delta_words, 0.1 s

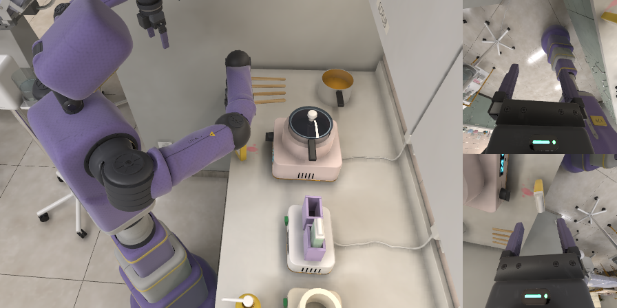R -5 730 709, 0 100 -2, -91 -1 -42, 56. L -242 593 891, 0 100 0, 64 0 -76, 68. Camera 946, -3 80 60, 100 4 0

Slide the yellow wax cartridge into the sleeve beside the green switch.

R down 10 away 3 tipaway 1 L right 0 tipaway 0
